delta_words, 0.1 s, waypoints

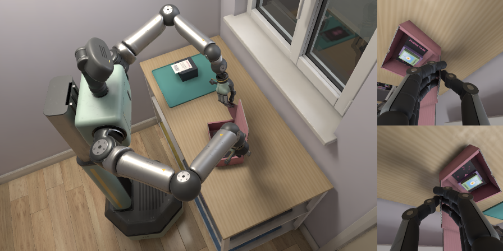R 154 1255 682, 19 94 26, -82 1 57, 0, tips 0 -7 143, 23 -4 142, 0 8 146, -23 7 147. L 123 1256 970, 24 94 -23, 70 0 72, 0, tips 0 7 143, 23 3 142, 0 -8 146, -23 -8 147. Base. Camera 2202, -6 83 55, 100 7 0

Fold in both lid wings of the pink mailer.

R left 12 down 1 away 12 tipaway 1 cw 26 tipleft 4t500518490i500500499m500487494r500485493 L left 10 down 1 near 14 tipnear 2 ccw 26 tipleft 3t500483490i500500500m500514494r500515494 B500499500
